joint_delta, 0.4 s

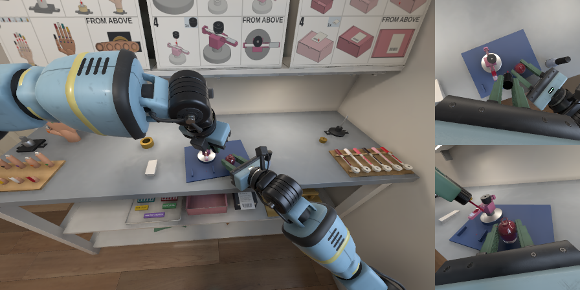R joints 52 21 -34 119 -164 48 15, 575 -54 811, 79 53 -30, 56 -83 1, 34. L joints 139 20 -99 103 -98 69 60, 549 1 903, 38 -19 -91, -45 -90 0, 19. Torso joints 304. Base. Head -1 43. Camera 228 -2 1210, 73 -2 -68, -3 -100 0

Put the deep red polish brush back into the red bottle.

R500500498495503502500485 L478319525167698663315489 B500500500 E500499
